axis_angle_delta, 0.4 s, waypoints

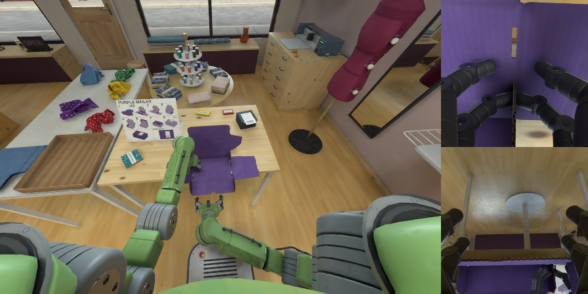R 357 36 -27, 67 1 -74, -2 100 0, 110, tips 19 -62 146, 18 63 147, -18 63 147, -18 -63 147. L 533 127 19, 7 0 -100, -2 100 0, 39, tips 18 28 147, 18 -27 147, -18 -6 140, -18 7 139. Base. Camera 103 -6 774, 61 -4 -79, -7 -100 0

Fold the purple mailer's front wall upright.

right position: 2.2 0.0 2.5; rotation: 0.31 0.71 0.64 0.3; gripper: 11.0; index: 0.0 0.1 0.0; middle: 0.0 0.0 0.0; ring: 0.0 0.1 0.0
left position: -0.3 0.1 -1.2; rotation: 0.07 1.00 -0.02 1.3; gripper: 4.0; thumb: 0.0 0.0 0.0; index: 0.0 -0.1 0.0; middle: 0.0 1.5 -0.7; ring: 0.0 -1.6 -0.6
base: 0.0 0.0 0.0
